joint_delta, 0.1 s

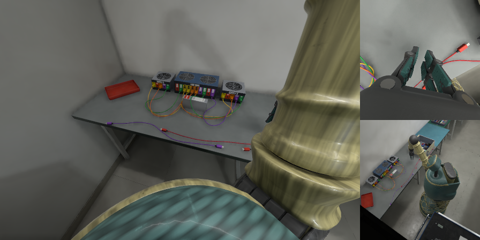R joints 159 10 -68 132 29 -35 11, 274 -642 87, 1 1 -100, -97 23 -1, 18. Torso joints 478. Base. Head -27 46. Camera 121 -37 527, 62 -31 -72, -45 -89 0

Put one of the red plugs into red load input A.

R489501436529538501556500 B500500500 E501500
